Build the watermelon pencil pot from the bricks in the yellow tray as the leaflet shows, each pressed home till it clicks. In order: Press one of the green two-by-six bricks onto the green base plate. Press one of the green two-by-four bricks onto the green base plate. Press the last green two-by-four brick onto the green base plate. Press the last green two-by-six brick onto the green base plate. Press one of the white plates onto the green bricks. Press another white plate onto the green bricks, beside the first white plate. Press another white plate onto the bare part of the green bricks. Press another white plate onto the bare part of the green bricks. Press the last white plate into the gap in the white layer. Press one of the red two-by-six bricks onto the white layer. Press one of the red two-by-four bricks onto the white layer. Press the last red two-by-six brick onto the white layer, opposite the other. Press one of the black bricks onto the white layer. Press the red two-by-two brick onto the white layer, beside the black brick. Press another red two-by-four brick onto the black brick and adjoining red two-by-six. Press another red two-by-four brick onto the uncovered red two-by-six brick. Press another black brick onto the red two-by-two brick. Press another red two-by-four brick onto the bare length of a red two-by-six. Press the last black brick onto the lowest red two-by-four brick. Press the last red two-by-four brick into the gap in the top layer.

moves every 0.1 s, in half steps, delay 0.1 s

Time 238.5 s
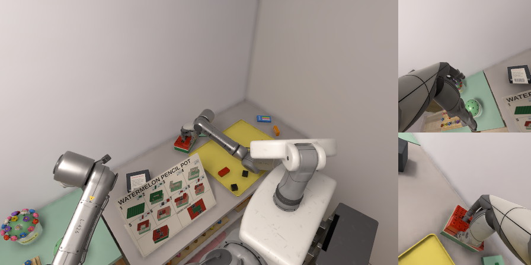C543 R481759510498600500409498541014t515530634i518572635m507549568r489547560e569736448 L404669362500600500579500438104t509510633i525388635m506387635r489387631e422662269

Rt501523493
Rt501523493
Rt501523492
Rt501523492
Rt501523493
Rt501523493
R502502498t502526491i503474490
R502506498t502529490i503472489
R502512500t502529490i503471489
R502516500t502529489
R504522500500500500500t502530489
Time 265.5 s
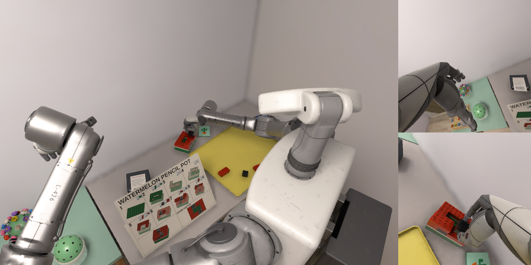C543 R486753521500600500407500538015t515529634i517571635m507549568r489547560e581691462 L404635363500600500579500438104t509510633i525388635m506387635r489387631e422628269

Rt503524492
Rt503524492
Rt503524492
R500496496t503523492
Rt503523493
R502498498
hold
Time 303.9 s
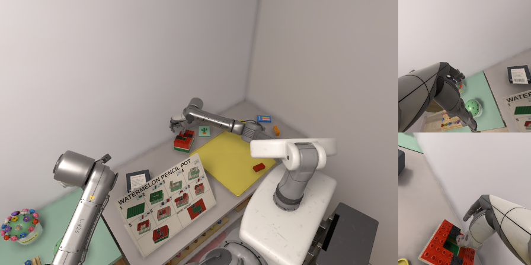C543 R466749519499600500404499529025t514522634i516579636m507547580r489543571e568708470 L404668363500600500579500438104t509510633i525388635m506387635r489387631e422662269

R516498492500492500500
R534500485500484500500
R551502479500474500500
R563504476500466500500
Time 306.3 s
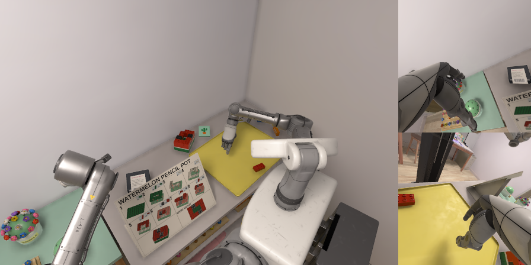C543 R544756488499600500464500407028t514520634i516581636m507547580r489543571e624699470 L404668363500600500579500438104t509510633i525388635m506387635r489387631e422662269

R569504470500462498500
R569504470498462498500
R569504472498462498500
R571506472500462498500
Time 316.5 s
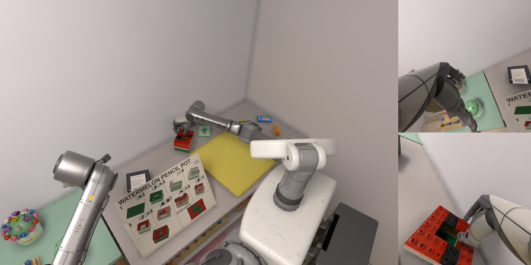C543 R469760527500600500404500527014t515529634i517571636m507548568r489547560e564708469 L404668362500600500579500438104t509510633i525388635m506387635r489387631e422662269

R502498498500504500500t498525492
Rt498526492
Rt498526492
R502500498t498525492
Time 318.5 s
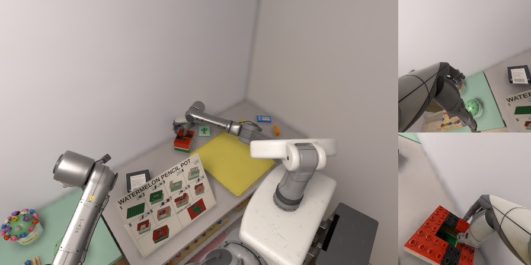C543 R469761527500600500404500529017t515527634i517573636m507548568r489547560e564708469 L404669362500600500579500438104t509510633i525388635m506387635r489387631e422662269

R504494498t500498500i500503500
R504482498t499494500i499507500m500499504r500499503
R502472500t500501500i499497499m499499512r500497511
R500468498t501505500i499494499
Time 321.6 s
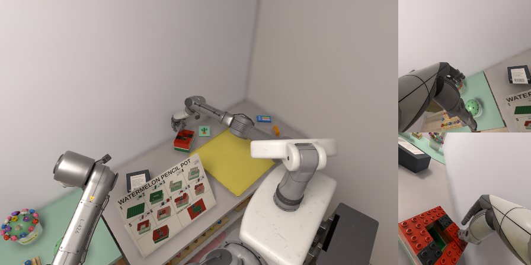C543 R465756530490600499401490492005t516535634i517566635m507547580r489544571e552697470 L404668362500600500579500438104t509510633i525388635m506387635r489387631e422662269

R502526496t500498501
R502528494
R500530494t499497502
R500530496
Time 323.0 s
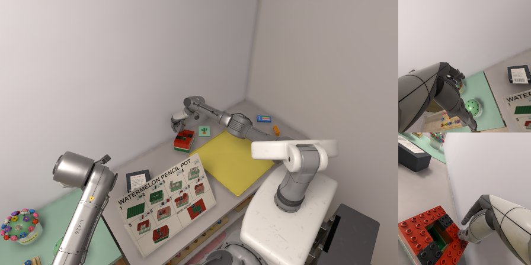C543 R465756530492600499401492492007t516534635i517566635m507547580r489544571e550696470 L403669362500600500579500438104t509510633i525388635m506387635r489387631e422662269

R506478496
R506464494t500500499
R508444488t500498499i499505500e526488515
R513424480t499495499i499508500
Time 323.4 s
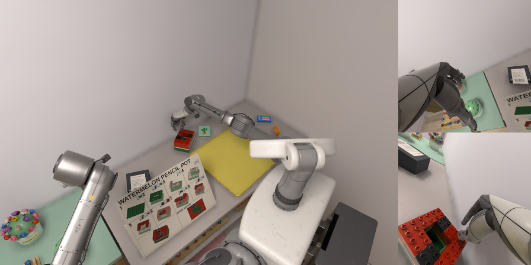C543 R465752530490600499401490492008t515532635i517566635m507547580r489544571e554697471 L403668362500600500579500438104t509510633i525388635m506387635r489387631e422662269

R525418465t499492500i500511500
R535422447t499490500i500511500
R540432437t498489500i499511500
R538444441t498489500i499511500
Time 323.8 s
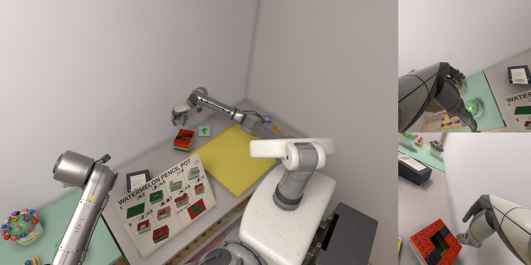C543 R470736523490600500401490492021t514525634i517577635m507547580r489544571e570697476 L404668362500600500579500438104t509510633i525388635m506387635r489387631e422662269

R527462455t498489500i500511500
R515476472t500502500i500498500
R506490486t500502500i500498500
Rt500499500i500501500
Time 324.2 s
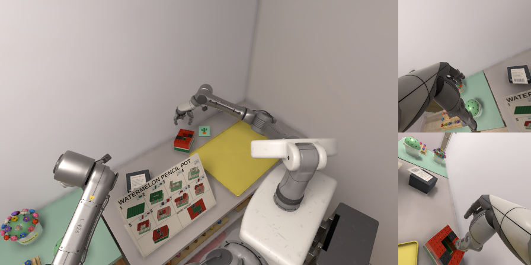C543 R475727513490599500401490492038t512513635i516588636m507547580r489544571e580698477 L404668362500600500579500438104t509510633i525388635m506387635r489387631e422662269

Rt499493500i500507500
Rt498490499i500510500
Rt499492499i500508500
R502498498
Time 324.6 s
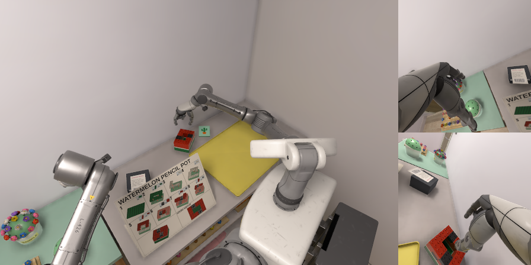C543 R476727513490600499401490492044t512510634i516592636m507547580r489544571e581698477 L404668363500600500579500438104t509510633i525388635m506387635r489387631e422662269

hold
hold
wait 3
R500498500
hold
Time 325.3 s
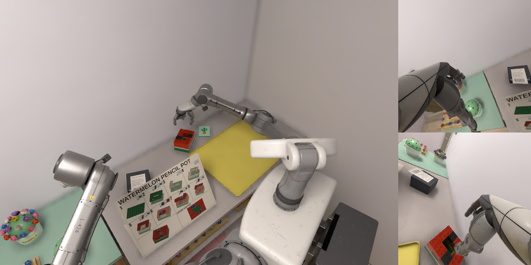C543 R476727513490600499401490492051t511505634i516597636m507547580r489544571e581698477 L404668362500600500579500438104t509510633i525388635m506387635r489387631e422662269

hold
hold
hold
hold
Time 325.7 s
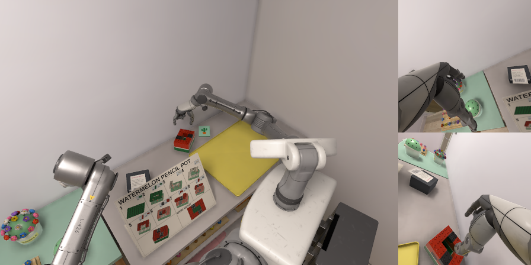C543 R475727513490600499401490492051t511505634i516597636m507547580r489544571e580698477 L404668363500600500579500438104t509510633i525388635m506387635r489387631e422662269

hold
hold
hold
hold
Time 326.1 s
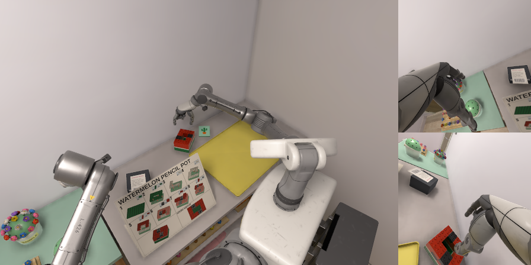C543 R475727513490600499401490492051t511505634i516597636m507547580r489544571e580698477 L404668362500600500579500438104t509510633i525388635m506387635r489387631e422662269

done
